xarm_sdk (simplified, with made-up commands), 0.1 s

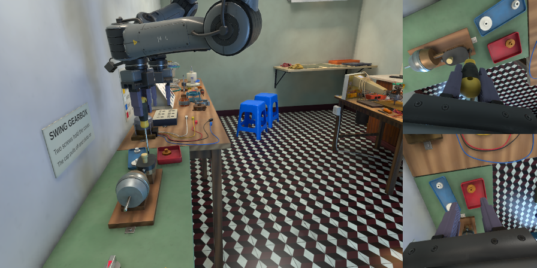R 271 -204 207, 0 0 -100, -100 -9 0, 40. L 301 -20 225, -1 1 -100, -45 -89 0, 30. Base. Camera 120 704 409, 1 -94 -35, -100 1 -4
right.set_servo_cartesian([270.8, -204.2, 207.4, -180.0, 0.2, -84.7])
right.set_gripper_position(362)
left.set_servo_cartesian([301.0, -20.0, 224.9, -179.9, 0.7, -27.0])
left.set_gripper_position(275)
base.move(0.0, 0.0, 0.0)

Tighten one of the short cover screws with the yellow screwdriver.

right.set_servo_cartesian([270.5, -204.5, 207.3, -180.0, 0.2, -84.7])
left.set_servo_cartesian([299.6, -19.6, 221.9, -180.0, 0.4, -27.3])
left.set_gripper_position(3)
base.move(0.1, 0.0, 0.0)
